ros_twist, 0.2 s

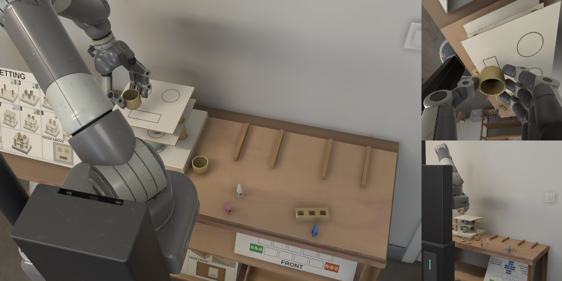R 513 225 273, -13 -25 -96, 90 -44 0, 45, tips 0 -34 176, 30 29 178, 0 34 178, -30 28 177. Camera -404 -336 1302, 60 21 -77, 25 -97 -7

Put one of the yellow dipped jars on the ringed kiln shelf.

twist: {linear: {x: 0.227, y: 0.011, z: 0.016}, angular: {x: 0.04, y: 0.00, z: -0.54}}
gripper: {position: 0.030}
thumb: {thumb_x: 0.000, thumb_y: 0.019, thumb_z: 0.000}
index: {index_x: 0.000, index_y: -0.008, index_z: 0.000}
middle: {middle_x: 0.000, middle_y: -0.005, middle_z: 0.002}
ring: {ring_x: 0.000, ring_y: -0.008, ring_z: 0.000}
